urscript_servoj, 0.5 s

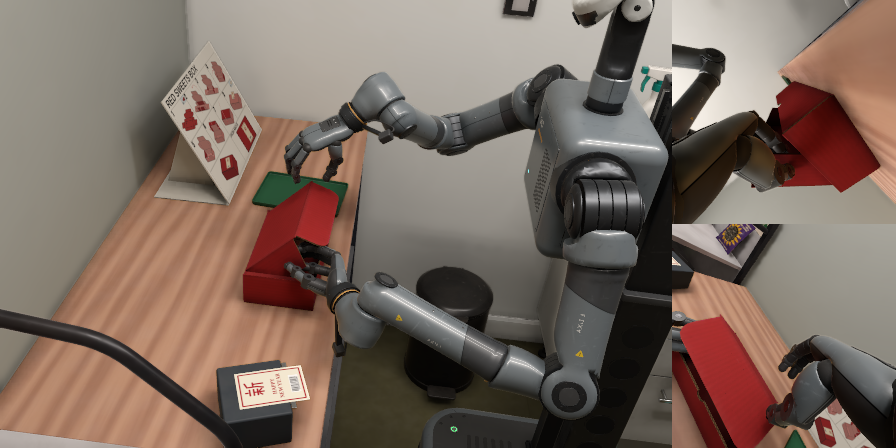R joints 37 35 -36 124 24 -88 33, 567 -66 215, 19 -6 -98, 90 41 15, 50, tips 17 13 123, 27 80 124, 6 80 124, -16 80 121. L joints -5 23 -9 116 95 -41 -158, 569 103 107, 95 -31 2, 31 95 0, 2, tips 16 -36 123, 24 -51 125, 6 -59 122, -13 -54 120. Torso joints 661. Base. Camera 389 1146 931, 8 -82 -56, -99 -14 6
servoj([0.6378, 0.6097, -0.6233, 2.1597, 0.4262, -1.5304, 0.5845]) # right
rq_move(123) # right
set_thumb([0.017, 0.013, 0.123]) # right
set_index([0.027, 0.080, 0.124]) # right
set_middle([0.006, 0.080, 0.124]) # right
set_ring([-0.016, 0.080, 0.121]) # right
servoj([-0.0931, 0.3972, -0.1533, 2.0164, 1.6616, -0.7118, -2.7569]) # left
rq_move(250) # left
set_thumb([0.016, -0.036, 0.123]) # left
set_index([0.024, -0.051, 0.125]) # left
set_middle([0.006, -0.059, 0.122]) # left
set_ring([-0.013, -0.054, 0.120]) # left
set_torso([0.661])
set_base([0.000, 0.000, 0.0000])

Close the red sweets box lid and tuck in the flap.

servoj([0.7497, 0.4153, -0.6787, 2.0129, 0.3849, -1.7921, 0.8901]) # right
set_thumb([0.017, 0.014, 0.123]) # right
set_index([0.026, 0.080, 0.124]) # right
servoj([-0.0899, 0.3985, -0.1531, 2.0094, 1.6650, -0.7178, -2.7587]) # left
rq_move(255) # left
set_thumb([0.021, -0.049, 0.119]) # left
set_index([0.023, -0.038, 0.119]) # left
set_ring([-0.013, -0.053, 0.120]) # left
set_base([0.000, 0.000, 0.0001])
